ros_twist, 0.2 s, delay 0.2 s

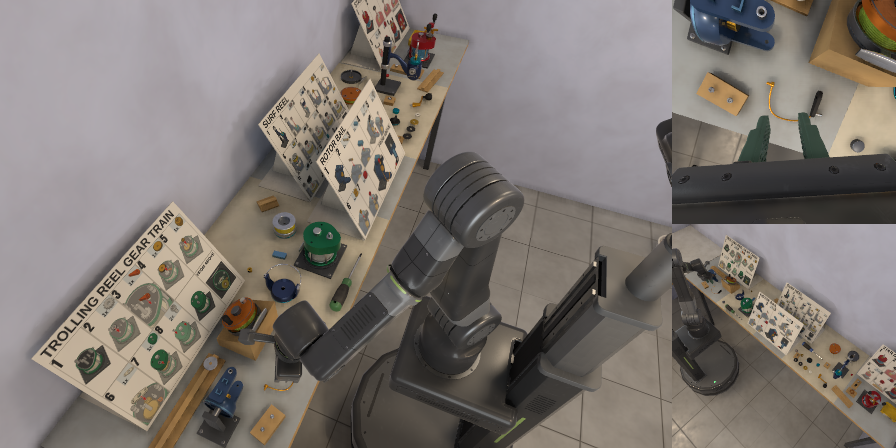R 391 240 913, 25 2 -97, 41 -91 9, 31. Base. Camera 150 523 1822, 24 -59 -77, -92 -38 0

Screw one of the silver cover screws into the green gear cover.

twist: {linear: {x: -0.035, y: 0.126, z: -0.077}, angular: {x: -0.06, y: 0.40, z: 0.06}}
gripper: {position: 0.031}
cmd_vel: {linear: {x: 0.000, y: 0.000}, angular: {z: 0.00}}
